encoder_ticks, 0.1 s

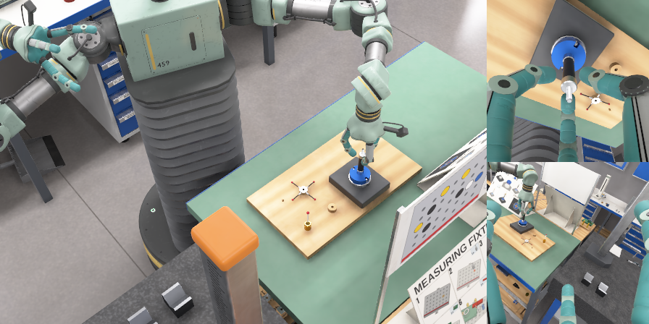R joints 52 59 42 142 -93 102 -79, 266 -255 483, 65 75 -7, 74 -65 -17, 142, tips 0 -82 147, 71 41 147, -71 41 147. L joints 100 54 -98 85 -120 111 -15, 534 373 148, 0 0 -100, 98 -17 0, 30, tips 0 23 147, 20 -12 146, -20 -11 147. Torso joints 397. Base. Camera 1440 -166 1370, -62 15 -77, 31 95 -7
2645,2722,2520,3667,984,3211,1154,142,0,-82,147,71,41,147,-71,41,147,3185,2658,938,3018,685,3306,1882,30,0,23,147,20,-12,146,-20,-11,147,397,0,0,2048

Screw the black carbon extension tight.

2645,2722,2520,3667,984,3211,1154,142,0,-82,147,71,41,147,-71,41,147,3154,2657,989,3018,640,3346,2303,30,0,23,147,20,-11,146,-20,-11,146,397,0,0,2048
